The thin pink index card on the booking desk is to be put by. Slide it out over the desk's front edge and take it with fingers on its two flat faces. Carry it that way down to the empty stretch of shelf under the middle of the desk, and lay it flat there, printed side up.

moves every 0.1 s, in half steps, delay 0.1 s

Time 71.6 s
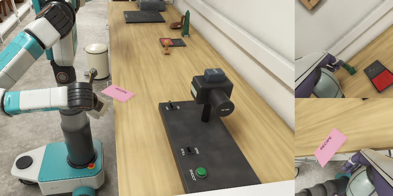C535 R446631432452539579572568511053t515512622i521581623m504581623r488581620l472584606e369604397 L516568606500600500401500485093t515510622i521397619m504395623r487394619l472398598e433568636

R496510501508526526500t500504500i500497500m500497500r500497500l500496501e486518521
R496510501508526526500i500497500m499497500r500497500
R500508500508526524500t500503500i500497500m499497500r500497500l500497501
R502506501508526524500t500503500i500497500m500497500r500497500l500497500
R503506499508526526500t500503500i500497500m500497500r500497500l500497500
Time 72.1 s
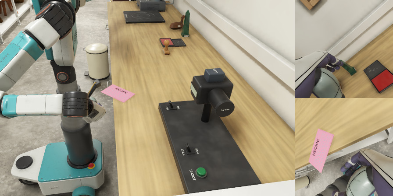C535 R446633433467522592556583501044t515517622i521576623m504576623r488576620l472578607e366607401 L516568606500600500401500485093t515510622i521397619m504395623r487394619l472398598e433568636

R503506499508528526500t500504500i500497500m500497500r500497500l500497500
R502506501506528525500t500505500i500497500m500497500r500497500l500497500e492512516
R502506501507526524500t500507499i500497500r500496500l500497501e493526525
R504506501508526524500t501518495i500491499m500495499
R502506501510526527500t500501500i500499500m500498500l500498500
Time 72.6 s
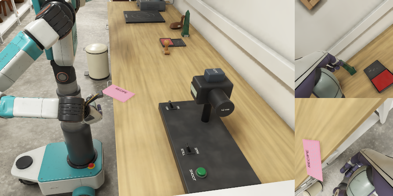C535 R447635433488509599533594495033t515523622i521571623m504572623r488572620l472573607e363609405 L516568606500600500401500485093t515510622i521397619m504395623r487394619l472398598e433568636

R502506501508526526500t500500501i500498500m500497500r500498500l500497500
R502506501508526524500t500502500i500498500
R502506501507524522500t500497501i500502500m500501500e491510518
R502504501506522519500t499500500i500501500m501500500e499526527
R502502501505516515500t499497501i500501500m500499500
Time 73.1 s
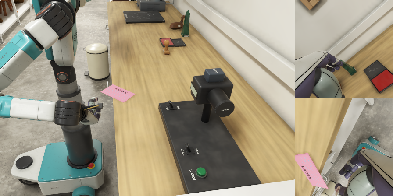C535 R449636433509502600511599497022t516530621i521567623m504568623r488569620l472570608e361609408 L516568606500600500401500485093t515510622i521397619m504395623r487394619l472398598e433568636

R500502500503510510500
R500502500502504505500
hold
R500498500500500500500
hold
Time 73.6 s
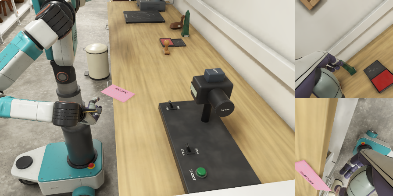C535 R449637433520499598500600500025t515527622i521568623m504567623r488569620l472570608e360611410 L516568606500600500401500485093t515510622i521397619m504395623r487394619l472398598e433568636

hold
R501500504
R502500511e502508505
R506498525e502510507
R508498537e504510508
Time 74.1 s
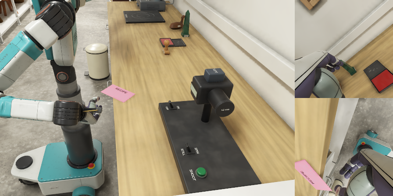C535 R450637434520500598500600500025t515527622i521568623m504567623r488569620l472570608e360612411 L516568606500600500401500485093t515510622i521397619m504395623r487394619l472398598e433568636

R511500546
R515500554t500501500i500502500r500499500l501499500
R513498553t500504500i500498500m500496500r500496500l501496500
R511498546t500505500r500495500l500495500
R509498535t500505500m500496500r500495500
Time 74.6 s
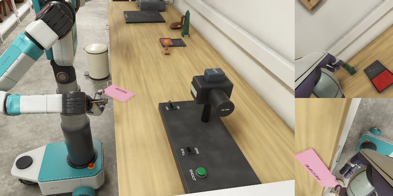C535 R453636447520500598500600500024t515528622i521568623m504567623r488567620l473569608e361615413 L516568606500600500401500485093t515510622i521397619m504395623r487394619l472398598e433568636

R505500523t500504500i500497500m500496500r500495500l500495500
R502500511t500504500m500496500r500495500l500494500
Rt500504500i500497500m500496500r500495500l500494500
Rt500504500i500497500m500496500r500495500l500494499
Rt500504500i500497500m500496500r500495500l500494499
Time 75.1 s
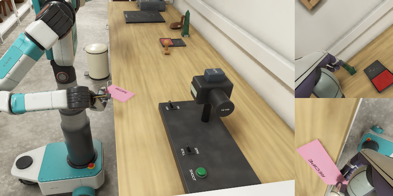C535 R454636453520500598500600500012t515535622i521564623m504560623r488559620l472560608e362616413 L516568606500600500401500485093t515510622i521397619m504395623r487394619l472398598e433568636

Rt500504500i500497499m500495500r500495500
Rt500504500i500496499m500495500r500495500l500499500
Rt500504500m500495500l501500500
Rt500499500i500501500m500499500l501500500
Rt500499500i500501501l500499500
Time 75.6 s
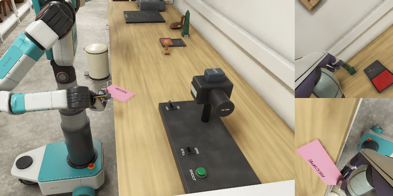C535 R454636453520500598500600500002t515540622i521559622m504554623r488552620l472555607e362616413 L516568606500600500401500485093t515510622i521397619m504395623r487394619l472398598e433568636

Rm500501499
Rl500499500
Ri500498500
Ri500496499
Ri500496499
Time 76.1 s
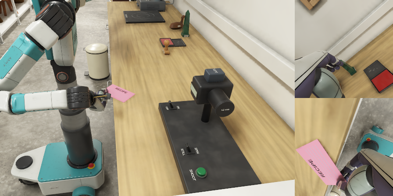C535 R454636453520500598500600500004t515538622i521560622m504555623r488551620l472554607e362616413 L516568606500600500401500485093t515510622i521397619m504395623r487394619l472398598e433568636

Ri500496499
hold
hold
Ri500497499
hold
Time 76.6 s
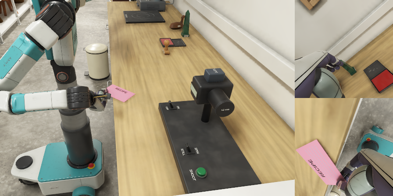C535 R454636453520500598500600500001t515538622i521555621m504555623r488551620l472554607e362616413 L516568606500600500401500485093t515510622i521397619m504395623r487394619l472398598e433568636

Rt501508498i500499500m500499500r500499500l500499500
R500496500t502516494i500496499m500497499
R500492500t503522489i499492497m501495497
R498486499t502519491i499489496m501494497
R496484501i499487495m501493497r500499500l500499500
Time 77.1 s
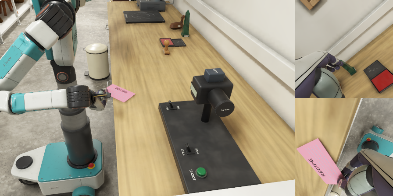C535 R454635453520500598500600500000t516543621i521555621m504555622r488551620l472553607e362616413 L516568606500600500401500485093t515510622i521397619m504395623r487394619l472398598e433568636

R496488501
hold
hold
R490500499
R476500496
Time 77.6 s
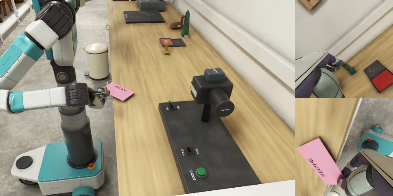C535 R454633453520500598500600500000t516543621i521555621m505554623r488550620l472552607e361615413 L516568606500600500401500485093t515510622i521397619m504395623r487394619l472398598e433568636

R456500493e463492538
R439500493e453500566
R422500492e442484575
R413502488e436460569
R415512489e443456565
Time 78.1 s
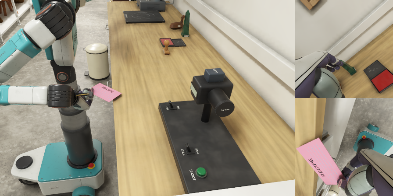C535 R438634451520500598500600500000t516543621i521555621m505554623r488550620l472552607e350613425 L516568606500600500401500485093t515510622i521397619m504395623r487394619l472398598e433568636

R425528491e457466561
R440552496500500500500e471478551
R456572504500502500500e483486536 L500500500
R471588515499506502500
R483596524499508502500
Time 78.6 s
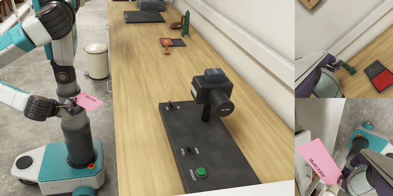C535 R421647450522499598500600501000t516543621i521555621m505554623r488550620l472552607e339604441 L516568606500600500401500485093t515510622i521397619m504395623r487394619l472398598e433568636

R494598530500510500500e503514522
R498600531498510499500e502508507
R499598534497510501500e505508498
R503596535497510501500e511518500
R512590538497512501500t501517492m500493497e518530510
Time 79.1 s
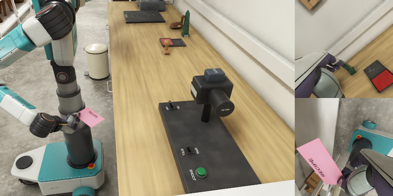C535 R420674458531499595500600501000t516543621i521555621m505554623r488550620l472552607e340608446 L516568606500600500401500485093t515510622i521397619m504395623r487394619l472398598e433568636

R525584543497512501500e521536505
R540576548499512502500e527536490
R552572552499512502500e533536473
R557568554498512499500e538538465
R555566553498510499500e542540464
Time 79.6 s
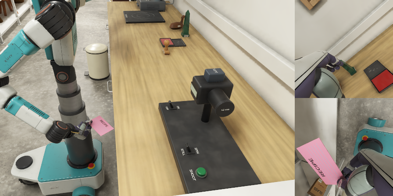C535 R430697471541499591500600501000t516542621i521555621m504554623r488550620l472552607e347618444 L516568606500600500401500485093t515510622i521397619m504395623r487394619l472398598e433568636

R549558547499510502500e544540471
R543550541499508502500e541534479
R530536530497506501500e532524486
R519522517497504501500e520514490
R508510507e510508495
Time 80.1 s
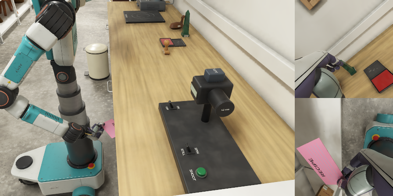C535 R442710482548500588500600500000t516542621i521555621m504554623r488550620l472552607e358628437 L516568606500600500401500485093t515510622i521397619m504395623r487394619l472398598e433568636

hold
hold
hold
Rt501516493i499487495
hold
R500502500
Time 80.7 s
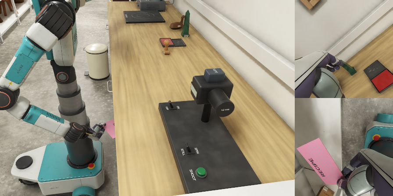C535 R442711483548500588500600500000t515542622i521554621m504554623r488550620l472552607e360629437 L516568606500600500401500485093t515510622i521397619m504395623r487394619l472398598e433568636

R500506500 L500498500
R500510500e501510498 Le507506498
R500512500e499514496 L498498499e509512499
R500516500e499516496 Le511514498
R498520499e501518498 Le511512498
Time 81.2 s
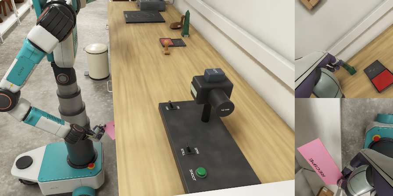C535 R442714483548501588500600500000t515542622i520554621m504554623r488550620l472552607e360631436 L516568606500600500401500485093t515510622i521397619m504395623r487394619l472398598e434569636

R498524499e503522499 Le514514496
R500528500e503526499 L500496500e517516495
R500532500e503530499 Le518518496
R500534500e503532499 Le519520494
R500536500e504532499 Le521522495
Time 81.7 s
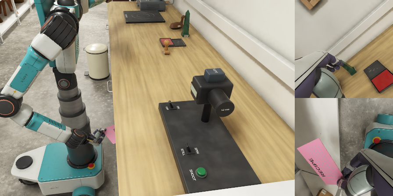C535 R442722483548500588500600500000t515542622i520554621m504554623r488550620l472552607e361637436 L516568606500600500401500485093t515510622i521397619m504395623r487394619l472398598e438573635

R499538502e504534501 Le522520493
R500540500e504536501 Le522520493
R500540500e504536499 Le524522493
R500542500e506536500 Le524520492
R498544499e508538503 Le522518493
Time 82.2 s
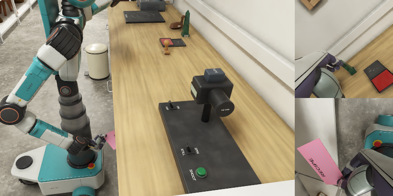C535 R442733483548500588500600500000t515542622i520554621m504554623r488550620l472552607e362647436 L516568606500600500401500485093t515510622i521397619m504395623r487394619l472398598e444579633

R498544499e507538505 Le522518493
R500544500e508538503 Le522518491
R500544500e508538503 Le517514493
R500540500e506536502 Le512508496
R500538500e504534501 Le505504498
